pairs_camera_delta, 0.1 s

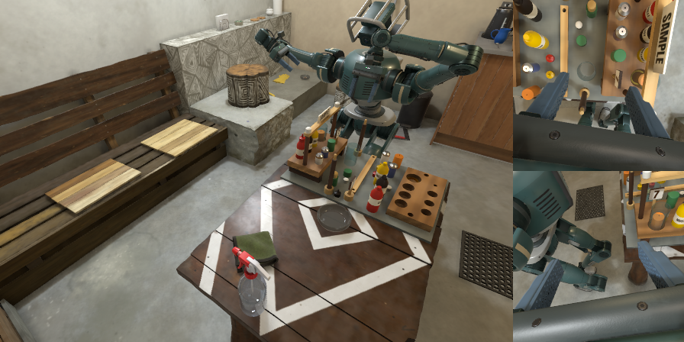R 184 -523 1351, 75 66 5, -45 57 -68, 92. L 409 -292 1071, -18 88 43, -72 -42 56, 70. Base. Camera 784, -3 -78 -63

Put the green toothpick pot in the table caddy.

R: position x=+0 y=+0 z=+0 | L: position x=+0 y=+0 z=+0 | base forward=+1 left=+31 turn_left=-0.4
